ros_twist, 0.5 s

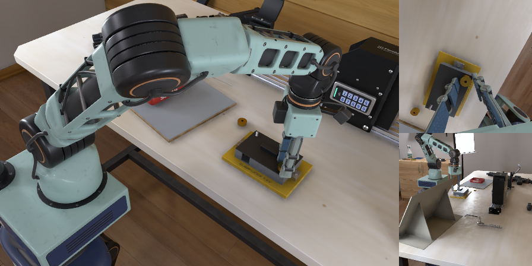R 380 -327 74, 0 0 -100, -79 -61 0, 36. Base. Camera -205 -543 697, 57 46 -68, 65 -76 4

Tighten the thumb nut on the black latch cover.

twist: {linear: {x: 0.000, y: 0.000, z: 0.001}, angular: {x: 0.00, y: 0.00, z: 0.02}}
gripper: {position: 0.000}
cmd_vel: {linear: {x: 0.000, y: 0.000}, angular: {z: 0.000}}
